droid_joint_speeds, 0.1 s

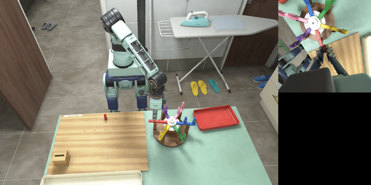R joints 9 35 41 101 -28 55 -38, 488 179 187, 0 -1 -100, 99 -15 0, 11. Torso joints 451. Base. Camera 1163 82 1131, -67 1 -74, 4 100 -2

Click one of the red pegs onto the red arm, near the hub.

[-0.23, 0.10, -0.06, -0.15, -0.06, 0.05, 0.21, 1.00, 0.000, 0.000, 0.000, 0.00]
